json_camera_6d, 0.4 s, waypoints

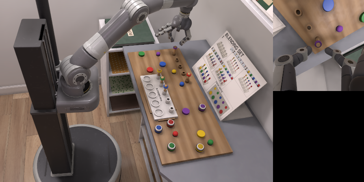R 248 -309 1639, -11 67 74, -91 -36 19, 36, tips 0 -31 176, 30 124 158, 0 29 178, -30 125 157. Base. Camera 1098, 7 -68 -73
{"arm": {"position": [0.248, -0.309, 1.639], "rotation": [-0.399, 0.651, -0.646, -0.911, -0.365, 0.195], "gripper": 0.036, "thumb": [0.000, -0.031, 0.176], "index": [0.030, 0.124, 0.158], "middle": [0.000, 0.029, 0.178], "ring": [-0.030, 0.125, 0.157]}, "base": [0.000, 0.000, 0.000]}

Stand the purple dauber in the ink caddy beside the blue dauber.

{"arm": {"position": [0.245, -0.280, 1.669], "rotation": [-0.392, 0.658, -0.643, -0.914, -0.359, 0.189], "gripper": 0.036, "thumb": [0.000, -0.030, 0.176], "index": [0.030, 0.126, 0.157], "middle": [0.000, 0.029, 0.178], "ring": [-0.030, 0.125, 0.157]}, "base": [0.000, 0.000, 0.000]}
